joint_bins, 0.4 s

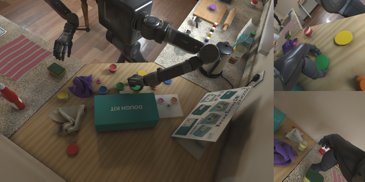R joints 93 53 -122 144 -13 -60 101, 376 -77 154, 48 28 -83, 72 42 56, 72, tips 15 3 124, 21 91 125, 4 91 125, -12 91 122, -28 92 108. L joints 86 107 -126 136 101 -45 -76, 145 297 15, 1 0 -100, -7 100 0, 56, tips 15 -13 124, 24 -84 125, 6 -83 125, -10 -40 60, -21 -40 55. Torso joints 392. Base. Camera 696 642 988, -46 -27 -85, -67 74 12

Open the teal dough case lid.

128 128 128 128 128 128 128 193 128 128 128 128 128 128 128 128 128 128 128 128 128 128 128 132 144 160 142 142 98 138 174 128 132 128 128 125 128 128 124 128 128 128 133 128 129 132 128 128 128 128
